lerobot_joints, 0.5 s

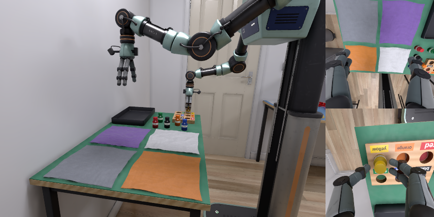R joints -9 38 87 38 -78 -91, 366 -464 74, 0 0 -100, 1 100 0, 42, tips 0 -30 145, 12 29 147, -12 29 146. L joints 45 -14 68 -11 -113 96, 613 125 315, 0 0 -100, 0 -100 0, 126, tips 0 75 145, 12 -74 147, -12 -74 147. Torso joints 861. Base. Camera 341 850 386, 16 -96 -24, -98 -17 2
{"right_j1.pos": -9.2, "right_j2.pos": 37.9, "right_j3.pos": 87.1, "right_j4.pos": 37.9, "right_j5.pos": -78.2, "right_j6.pos": -91.3, "right_grip.pos": 33, "right_thumb_x.pos": 0.0, "right_thumb_y.pos": -30.1, "right_thumb_z.pos": 145.4, "right_index_x.pos": 11.5, "right_index_y.pos": 28.8, "right_index_z.pos": 146.6, "right_middle_x.pos": -11.5, "right_middle_y.pos": 28.7, "right_middle_z.pos": 146.5, "left_j1.pos": 45.0, "left_j2.pos": -13.8, "left_j3.pos": 68.0, "left_j4.pos": -10.6, "left_j5.pos": -113.4, "left_j6.pos": 95.6, "left_grip.pos": 100, "left_thumb_x.pos": 0.0, "left_thumb_y.pos": 75.1, "left_thumb_z.pos": 145.4, "left_index_x.pos": 11.5, "left_index_y.pos": -74.1, "left_index_z.pos": 146.5, "left_middle_x.pos": -11.5, "left_middle_y.pos": -74.1, "left_middle_z.pos": 146.5, "t1.pos": 861.4, "forward.pos": 0.0, "left.pos": 0.0, "turn_left.pos": 0.0}

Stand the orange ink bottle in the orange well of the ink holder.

{"right_j1.pos": -10.4, "right_j2.pos": 40.3, "right_j3.pos": 90.7, "right_j4.pos": 39.9, "right_j5.pos": -79.8, "right_j6.pos": -89.1, "right_grip.pos": 34, "right_thumb_x.pos": 0.0, "right_thumb_y.pos": -31.0, "right_thumb_z.pos": 145.3, "right_index_x.pos": 11.5, "right_index_y.pos": 29.7, "right_index_z.pos": 146.5, "right_middle_x.pos": -11.5, "right_middle_y.pos": 29.5, "right_middle_z.pos": 146.4, "left_j1.pos": 45.0, "left_j2.pos": -13.8, "left_j3.pos": 68.0, "left_j4.pos": -10.6, "left_j5.pos": -113.5, "left_j6.pos": 95.6, "left_grip.pos": 100, "left_thumb_x.pos": 0.0, "left_thumb_y.pos": 75.2, "left_thumb_z.pos": 145.4, "left_index_x.pos": 11.5, "left_index_y.pos": -74.1, "left_index_z.pos": 146.5, "left_middle_x.pos": -11.5, "left_middle_y.pos": -74.1, "left_middle_z.pos": 146.5, "t1.pos": 861.4, "forward.pos": 0.0, "left.pos": 0.0, "turn_left.pos": 0.0}
